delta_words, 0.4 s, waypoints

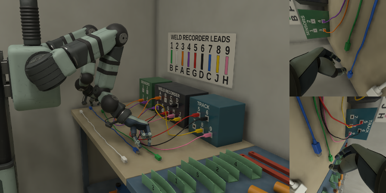R -2 417 940, 27 77 -58, 90 1 43, 13, tips 13 21 105, 13 58 106, 5 37 62, -8 34 55. L -291 420 1522, -29 77 57, -90 0 -44, 13, tips 13 -21 104, 13 -58 106, 6 -36 63, -8 -34 55. Base. Camera 466, 0 24 97, 100 0 0

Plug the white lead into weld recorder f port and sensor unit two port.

R left 6 up 3 near 3 tipaway 0 close 1t500500500i500500500m500499500r500500500 L left 6 up 3 near 3 tipaway 0 close 1t500500499i500499500m500500500r500500500 B431498500
